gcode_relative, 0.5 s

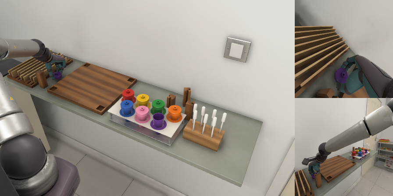R 676 279 33, 0 0 -100, 100 -1 0, 45, tips 15 15 124, 24 76 125, 6 75 126, -10 40 64, -21 39 58. Base. Camera -289 -422 762, 76 18 -63, 23 -97 -1

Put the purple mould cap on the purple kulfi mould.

G91 G1 X-43.1 Y-94.3 Z35.2 A-0.1 B0.1 C-10.5 S29.7
M100 (thumb) -0.1 1.3 -0.4
M100 (index) -0.8 -2.2 -0.4
M100 (middle) 0.0 -1.6 0.0
M100 (ring) 0.1 -0.1 -3.7
M100 (little) 0.7 0.6 -2.6
